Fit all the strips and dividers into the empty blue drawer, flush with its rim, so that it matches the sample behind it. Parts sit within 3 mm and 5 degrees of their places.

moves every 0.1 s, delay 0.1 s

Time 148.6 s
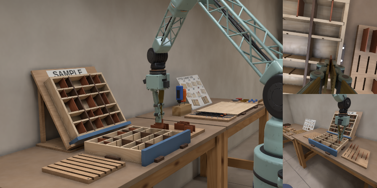C507 R519584690501600501556499583003e560422611

R449501475
R448500475
R449501476
R454500477
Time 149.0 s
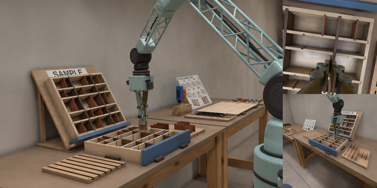C507 R497584679501600501556499583003e547423605

R459500480
R468501484
R477503489
R487504494
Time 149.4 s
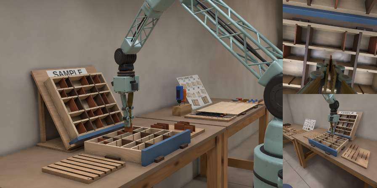C507 R479584670502600501556499583003e537425600

R494504498
R499506500
R500506500
R500506500
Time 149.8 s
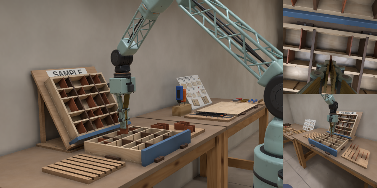C507 R475586668500600500556500583003e535427600

R500506500
R500506500
R500505500
hold
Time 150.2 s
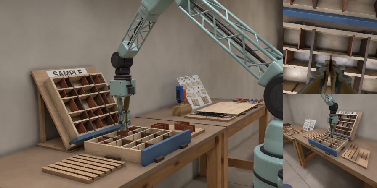C507 R475589668500600500556500583003e534428600

hold
hold
R500504500
R500510500
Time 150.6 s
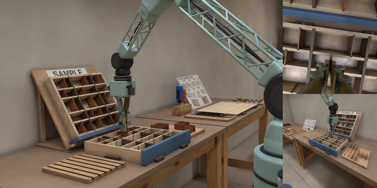C507 R475590668500600500556500583003e534428601

R500518500
R500522500
R500522500
R500517500
